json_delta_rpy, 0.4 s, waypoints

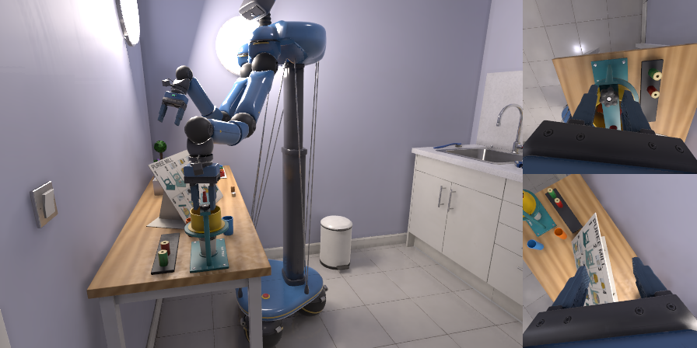R 509 214 422, 35 34 -87, 89 -43 18, 70. L 378 737 209, 0 0 -100, 96 -28 0, 39. Base. Camera 368 1617 526, -18 -95 -25, -98 19 -2

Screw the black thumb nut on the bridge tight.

{"right": {"position": {"x": -0.4, "y": -0.2, "z": 0.2}}, "left": {"position": {"x": -0.5, "y": 0.2, "z": -0.1}, "rotation": {"roll": 0.0, "pitch": 0.0, "yaw": 43.9}}, "base": {"forward": 0.0, "left": -0.2, "turn_left": 0.0}}
